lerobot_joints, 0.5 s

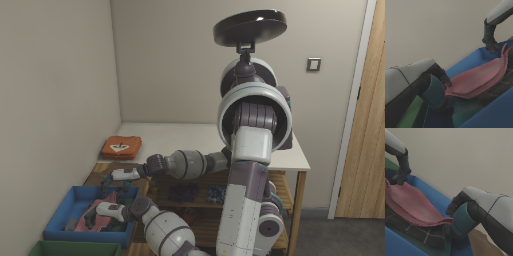R joints 9 23 -30 117 -16 -45 38, 609 -66 875, 51 9 -85, 84 15 52, 31, tips 21 33 153, 30 84 155, 6 83 154. L joints 15 42 -41 119 -22 -49 65, 595 150 868, 51 -5 -86, -85 9 -52, 30, tips 21 -33 153, 30 -83 155, 6 -83 154. Torso joints 561. Base. Camera 104 1262 1815, 9 -91 -41, -100 -9 0
{"right_j1.pos": 9.4, "right_j2.pos": 22.6, "right_j3.pos": -30.1, "right_j4.pos": 116.7, "right_j5.pos": -16.1, "right_j6.pos": -45.0, "right_j7.pos": 38.3, "right_grip.pos": 26, "right_thumb_x.pos": 21.4, "right_thumb_y.pos": 32.5, "right_thumb_z.pos": 153.3, "right_index_x.pos": 30.1, "right_index_y.pos": 83.6, "right_index_z.pos": 155.0, "right_middle_x.pos": 6.1, "right_middle_y.pos": 83.4, "right_middle_z.pos": 154.4, "left_j1.pos": 14.9, "left_j2.pos": 41.8, "left_j3.pos": -41.1, "left_j4.pos": 119.0, "left_j5.pos": -22.2, "left_j6.pos": -48.6, "left_j7.pos": 64.6, "left_grip.pos": 25, "left_thumb_x.pos": 21.4, "left_thumb_y.pos": -32.7, "left_thumb_z.pos": 153.1, "left_index_x.pos": 29.7, "left_index_y.pos": -83.3, "left_index_z.pos": 154.5, "left_middle_x.pos": 5.9, "left_middle_y.pos": -83.3, "left_middle_z.pos": 154.2, "t1.pos": 561.2, "forward.pos": 0.0, "left.pos": 0.0, "turn_left.pos": 0.0}

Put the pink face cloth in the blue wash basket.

{"right_j1.pos": 11.0, "right_j2.pos": 23.8, "right_j3.pos": -31.2, "right_j4.pos": 119.3, "right_j5.pos": -10.6, "right_j6.pos": -53.1, "right_j7.pos": 35.8, "right_grip.pos": 25, "right_thumb_x.pos": 21.4, "right_thumb_y.pos": 32.8, "right_thumb_z.pos": 153.5, "right_index_x.pos": 30.0, "right_index_y.pos": 83.5, "right_index_z.pos": 155.0, "right_middle_x.pos": 6.1, "right_middle_y.pos": 83.1, "right_middle_z.pos": 154.4, "left_j1.pos": 17.1, "left_j2.pos": 43.4, "left_j3.pos": -42.6, "left_j4.pos": 121.5, "left_j5.pos": -13.9, "left_j6.pos": -54.1, "left_j7.pos": 60.8, "left_grip.pos": 25, "left_thumb_x.pos": 21.3, "left_thumb_y.pos": -32.0, "left_thumb_z.pos": 152.9, "left_index_x.pos": 29.6, "left_index_y.pos": -83.7, "left_index_z.pos": 154.5, "left_middle_x.pos": 5.8, "left_middle_y.pos": -83.6, "left_middle_z.pos": 154.2, "t1.pos": 561.2, "forward.pos": 0.1, "left.pos": 0.0, "turn_left.pos": 0.0}
